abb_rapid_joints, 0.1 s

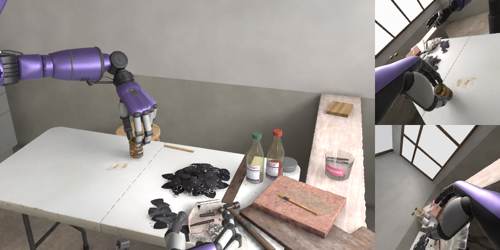R joints -2 13 -41 116 -58 -29 150, 660 24 163, 58 82 -1, 82 -58 2, 101, tips 27 18 217, 42 145 219, 11 145 219, -18 70 115, -37 68 104. L joints 58 69 -60 69 118 -78 -85, 690 716 94, -1 -2 -100, -25 97 -1, 50, tips 27 -40 218, 42 -116 220, 11 -117 219, -18 -75 98, -39 -73 89. Torso joints 463. Camera 220 -827 935, 38 81 -44, 90 -43 -2
T_ROB_R: MoveAbsJ [-2.0,13.1,-40.6,116.1,-58.1,-28.7,150.1], vmax, fine, tool0;
T_ROB_R: g_MoveTo 100.7;
T_ROB_R: Set_thumb [26.5,18.2,217.4];
T_ROB_R: Set_index [41.8,145.3,219.0];
T_ROB_R: Set_middle [10.6,144.8,218.8];
T_ROB_R: Set_ring [-17.6,70.3,115.4];
T_ROB_R: Set_little [-37.1,68.3,104.2];
T_ROB_L: MoveAbsJ [58.0,69.4,-60.0,68.6,118.4,-77.9,-85.4], vmax, fine, tool0;
T_ROB_L: g_MoveTo 50.2;
T_ROB_L: Set_thumb [26.9,-40.0,217.7];
T_ROB_L: Set_index [42.3,-115.7,219.6];
T_ROB_L: Set_middle [11.1,-117.1,219.0];
T_ROB_L: Set_ring [-17.8,-75.1,97.7];
T_ROB_L: Set_little [-38.9,-73.2,88.6];
Set_torso [463.1];

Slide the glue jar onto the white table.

T_ROB_R: MoveAbsJ [-2.1,13.1,-40.6,116.1,-58.1,-28.7,150.1], vmax, fine, tool0;
T_ROB_R: g_MoveTo 100.8;
T_ROB_R: Set_thumb [26.6,18.2,217.4];
T_ROB_R: Set_index [41.8,145.2,219.0];
T_ROB_R: Set_middle [10.6,144.5,218.9];
T_ROB_R: Set_ring [-17.7,70.5,115.2];
T_ROB_R: Set_little [-36.7,68.2,104.4];
T_ROB_L: MoveAbsJ [56.6,70.1,-59.5,69.6,119.2,-76.0,-86.0], vmax, fine, tool0;
T_ROB_L: g_MoveTo 34.8;
T_ROB_L: Set_thumb [30.3,-71.0,210.6];
T_ROB_L: Set_index [39.4,-98.6,214.6];
T_ROB_L: Set_middle [10.6,-104.5,214.5];
T_ROB_L: Set_ring [-18.1,-75.2,97.3];
T_ROB_L: Set_little [-38.1,-73.2,88.7];
